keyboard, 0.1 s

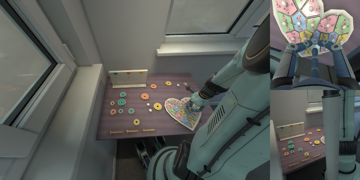R 378 559 278, 0 100 0, 100 0 1, 18, tips 0 -17 147, 15 9 147, -15 9 147. Base. Camera 632, 0 79 61, 100 0 0

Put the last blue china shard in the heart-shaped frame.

> r12 z39 thumb 0 -5 0 index 4 2 0 middle -4 2 0
